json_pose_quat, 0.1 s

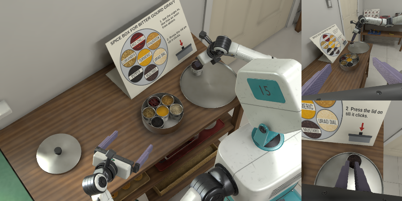R 649 -183 102, 44 5 -90, 10 -99 0, 16. L 365 332 322, 45 -77 -44, -85 -52 4, 128. Base. Camera -332 661 1785, 46 -27 -84, -54 -84 -2
{"right": {"position": [0.649, -0.183, 0.102], "rotation": [0.013, -0.973, -0.048, -0.225], "gripper": 0.016}, "left": {"position": [0.365, 0.332, 0.322], "rotation": [0.273, 0.748, -0.404, 0.451], "gripper": 0.128}, "base": [0.000, 0.000, 0.000]}

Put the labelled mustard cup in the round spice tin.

{"right": {"position": [0.653, -0.192, 0.095], "rotation": [0.008, -0.973, -0.040, -0.227]}}
